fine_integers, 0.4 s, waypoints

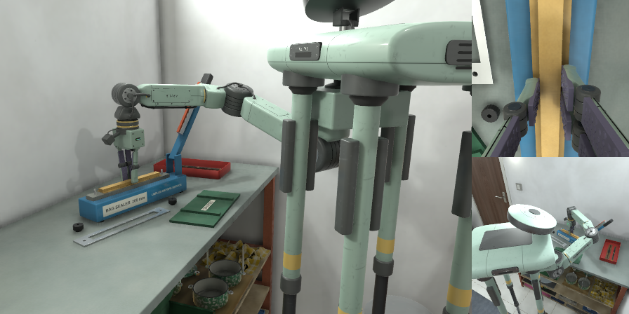R 482 501 93, 0 0 -100, 81 58 0, 19. Base. Camera -693 552 436, 92 -30 -24, -31 -95 1
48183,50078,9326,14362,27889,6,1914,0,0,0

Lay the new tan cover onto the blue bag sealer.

48183,50106,9149,14363,27896,-3,1556,-11,-1,1
